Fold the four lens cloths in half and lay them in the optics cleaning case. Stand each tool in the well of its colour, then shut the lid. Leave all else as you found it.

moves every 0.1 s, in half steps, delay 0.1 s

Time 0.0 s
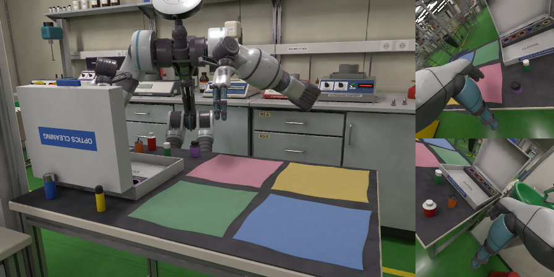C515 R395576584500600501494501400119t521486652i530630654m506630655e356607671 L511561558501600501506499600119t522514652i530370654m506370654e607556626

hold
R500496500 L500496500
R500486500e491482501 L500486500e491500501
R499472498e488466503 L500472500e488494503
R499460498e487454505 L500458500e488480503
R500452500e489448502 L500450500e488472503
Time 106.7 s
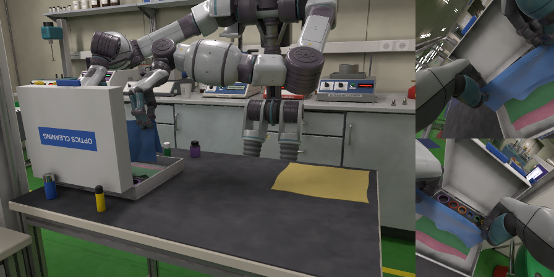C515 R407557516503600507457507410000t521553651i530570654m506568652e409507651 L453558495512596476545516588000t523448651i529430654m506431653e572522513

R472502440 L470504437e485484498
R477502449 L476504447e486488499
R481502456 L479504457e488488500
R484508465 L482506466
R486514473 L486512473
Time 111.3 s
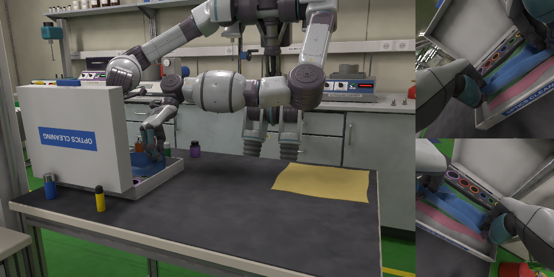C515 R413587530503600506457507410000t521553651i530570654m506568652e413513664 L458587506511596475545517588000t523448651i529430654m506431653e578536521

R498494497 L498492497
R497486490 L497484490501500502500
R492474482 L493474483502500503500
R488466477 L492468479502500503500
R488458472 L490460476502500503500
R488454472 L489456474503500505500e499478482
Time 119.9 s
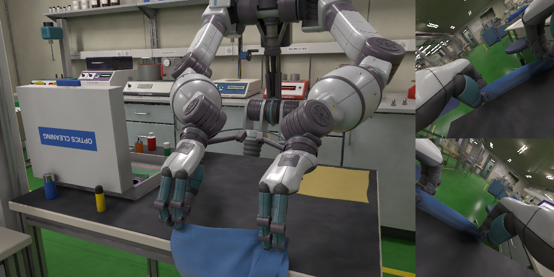C515 R483591406488596475459472413000t521553651i530570654m506568652e484524555 L529590385489596475541528587000t523448651i529430654m506431653e624517501

R512502528507500496500 L512502523507500496500
R513502525507500496500 L510500522505500497500
R513502525508500498500 L510500522506500499500
R513502525506500499500 L513502522506500499500
R511502526505500497500 L513502525505500497500
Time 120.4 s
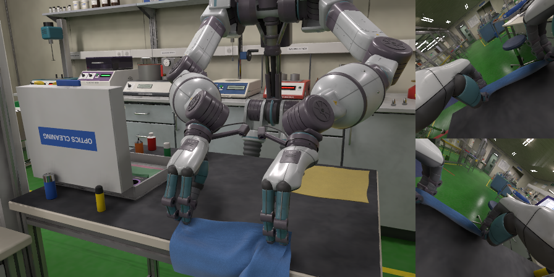C515 R486591413491598481458479412000t521553651i530570654m506568652e480528559 L532591392491598480541522588000t523448651i529430654m506431653e630517501

R512502528505500497500 L511502526505500497500
R513500530 L511498526505500497500
R514500531503500498500 L514500527
R514500531505500497500 L515500529504500500500
R517500532505500497500 L516500530506500499500
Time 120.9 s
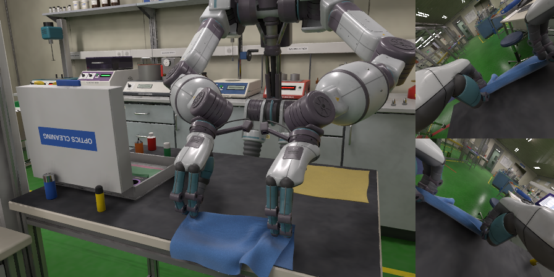C515 R489591420492598484458482411000t521553651i530570654m506568652e476532565 L535591398493598484542517589000t523448651i529430654m506431653e636517502

R517502532506500499500e483510519 L516500530e530492503
R515502533e482510517 L515504533503500498500
R515498533503500498500e484512521 L517500532503500498500
R517502536505500497500e487514522 L513500534505502497500
R517502536 L517500532
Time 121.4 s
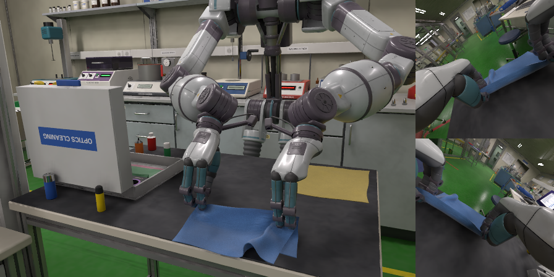C515 R494591430494599488457486411000t521553651i530570654m506568652e472536570 L539591408494599487542514590000t523448651i529430654m506431653e644516504

R516502535504500500500 L515502533504500500500
R515502533504500500500 L516502535504500500500
R515500533503500498500 L517500532503500498500
R516500535503500498500 L517500532503500498500
R517500536503500498500 L515498533506500499500
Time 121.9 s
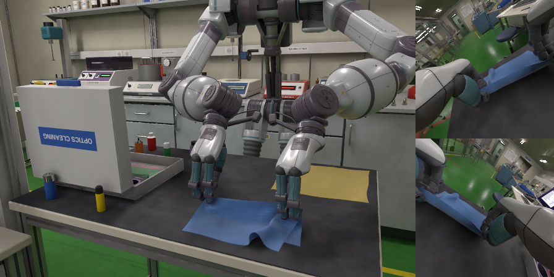C515 R499592440496599491457490410000t521553651i530570654m506568652e469540576 L543591417496599490543510590000t523448651i529430654m506431653e652516506

R518502538505500497500 L517500536
R519502540506500499500e488508519 L518502538503500498500
R519500540504500500500e488506519 L522502541503500498500
R521500543503500498500 L520498542503500498500
R520502546505500497500 L521500543505500497500
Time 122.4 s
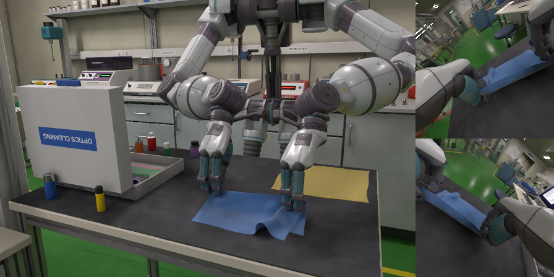C515 R504591450497600494457493410000t521553651i530570654m506568652e466543582 L548591427497600494543507590000t523448651i529430654m506431653e660516509

R520502546 L520502546e530490508
R521500543504500500500 L520498542504500500500
R521502543506500499500 L522500541506500499500
R519500540 L519500540
R517500536503500498500e491506517 L517500536503500498500
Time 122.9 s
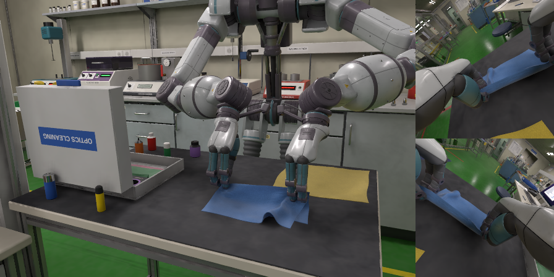C515 R509592462499600497457497410000t521553651i530570654m506568652e465548589 L554591439499600497543503590000t523448651i529430654m506431653e668514512

R515502533 L515502533503500498500
R511500526502500499500 L514500527
R512502523503500498500 L510500522
R507500517 L507502517502500499500
R503500510 L506500510
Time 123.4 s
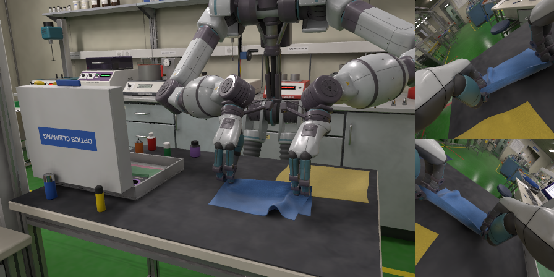C515 R513592471500600499457499410000t521553651i530570654m506568652e464550593 L558591447500600499543501590000t523448651i529430654m506431653e674513515

hold
R501500502 L500500500
hold
hold
Rt503518493 Lt501484494i500513495m500505498
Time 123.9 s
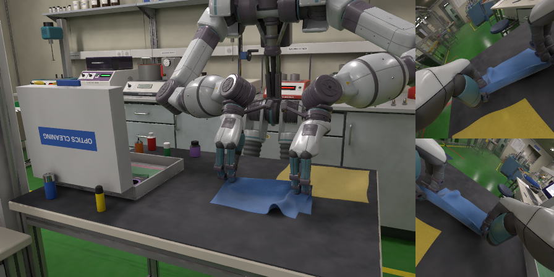C515 R514592472500600500457500410000t521554651i530570654m506568652e464550594 L558591448500600499543500590000t523448651i529430654m506431653e674513516

Rt502512496i500489496m500499500 Lt501490497i500509497m500503499
Rt501499500i500497499m500503501 Lt500492497i500508497m500502499
Rt500489502i500503500m500506502 Lt500496499i500505498m501501500
Rt500487502i500504500m500506502 L501500502t499504501i500501500m500498501
Rt500489502i500505501 Lt499509502i500497501m500496501
Rt500496501i500502501 Lt499509502i500496501m500495501
Lm500497500
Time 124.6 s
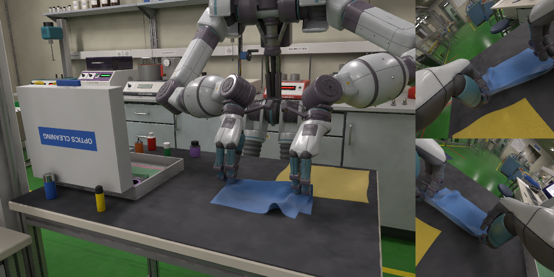C515 R514592472500600500457500410013t521541653i530574655m506574654e464550594 L558591449500600499543500590006t522454653i529428655m506428654e674513516

Rt500499500i500501500m500502500 Li500499500
Rt500498500i500503500m500503500 Lt500504500i500497500m500497500
hold
hold
hold
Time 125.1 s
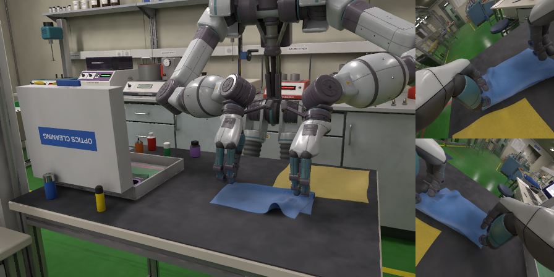C515 R514592472500600500457500410017t521539653i530577655m506577654e464550594 L558591449500600499543500590016t521460653i529424655m506423655e674513516

hold
R501500502t500499500m500501500 Li500499500m500499500
Rt500497500i500503500m500503500 L501498502t500503500i500497500m500497500
hold
hold
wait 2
